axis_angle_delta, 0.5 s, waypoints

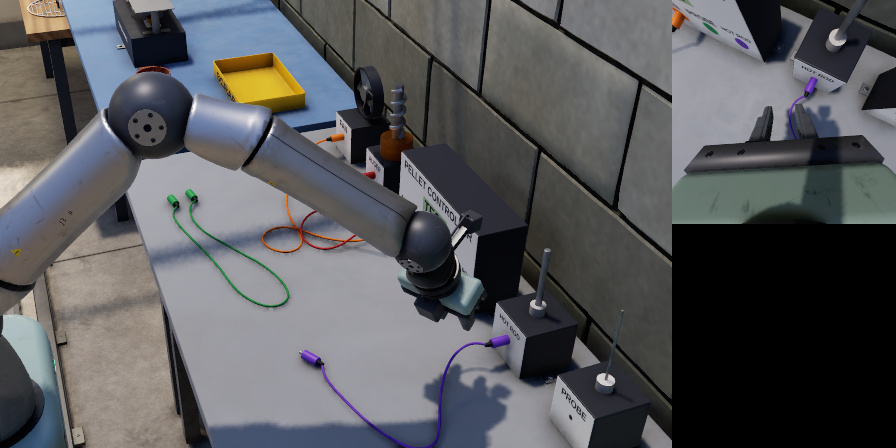R 705 -104 102, 43 26 -87, 52 -86 0, 32. Base. Camera 184 -965 925, 30 77 -56, 93 -36 1

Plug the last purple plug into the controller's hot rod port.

position: -7.4 3.1 0.4; rotation: 0.00 0.01 1.00 35.4
